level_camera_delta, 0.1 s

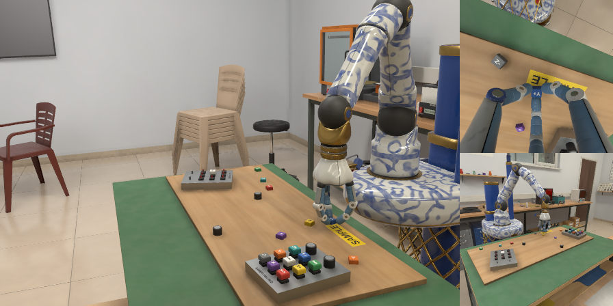R 226 420 966, -1 100 -1, 11 -1 -99, 17, tips 0 -16 146, 16 9 146, -13 8 146. Base. Camera 462, -1 25 97, 100 4 0

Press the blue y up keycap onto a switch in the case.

R487473515500503500485t500503499i495496498m502499499 B500500500
